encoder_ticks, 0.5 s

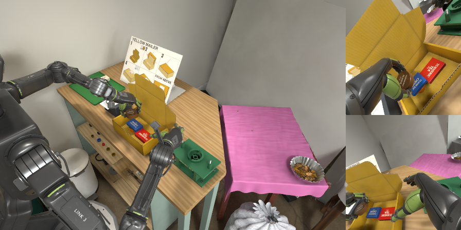R joints 5 64 1 115 82 -41 57, 492 -276 179, 24 83 -51, 96 -28 0, 96, tips 15 -12 123, 21 106 124, 4 106 125, -13 107 122, -28 104 102. L joints 82 19 -84 105 44 -80 65, 502 -30 124, 10 3 -99, -93 35 -8, 51, tips 14 -14 124, 24 -79 125, 6 -80 125, -10 -42 56, -22 -42 51. Torso joints 389. Base. Camera 20 -778 883, 54 52 -67, 69 -72 0
2109,2781,2059,3356,2982,1577,2693,96,15,-12,123,21,106,124,4,106,125,-13,107,122,-28,104,102,2981,2266,1094,3242,2551,1133,2791,51,14,-14,124,24,-79,125,6,-80,125,-10,-42,56,-22,-42,51,389,0,0,2048

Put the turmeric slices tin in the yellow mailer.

2110,2781,2058,3358,2979,1577,2696,96,15,-12,123,21,106,124,4,106,125,-13,107,122,-28,104,102,2972,2097,1075,3082,2522,1156,2794,36,15,-28,122,23,-72,125,6,-72,123,-10,-43,56,-22,-42,51,389,0,0,2048
